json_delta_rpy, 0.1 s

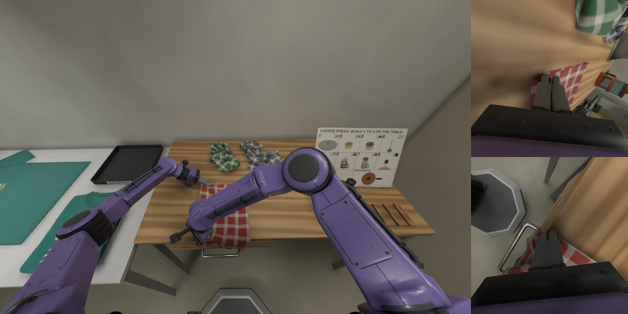R 349 155 868, -1 24 -97, 69 71 17, 2. L 602 148 872, 4 -73 -68, 3 -68 73, 6. Base. Head 0 45. Camera 131 0 1544, 71 0 -71, 0 -100 0

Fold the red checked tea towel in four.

{"right": {"grip": 0.01}, "left": {"grip": 0.00}}
